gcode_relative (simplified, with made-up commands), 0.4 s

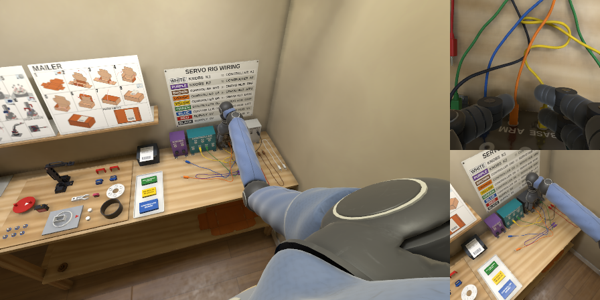R 874 -575 81, 0 -6 -100, 30 95 -6, 24, tips 0 -24 177, 15 20 178, -15 27 180. Base. Head -34 45. Camera 126 -54 944, 59 -39 -71, -55 -83 0

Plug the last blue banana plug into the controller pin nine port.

G91 G1 X21.3 Y84.4 Z5.1 A-0.1 B-1.1 C10.7 S18.4
M100 (thumb) 0.0 1.1 0.2
M100 (middle) 0.0 -6.6 -2.2
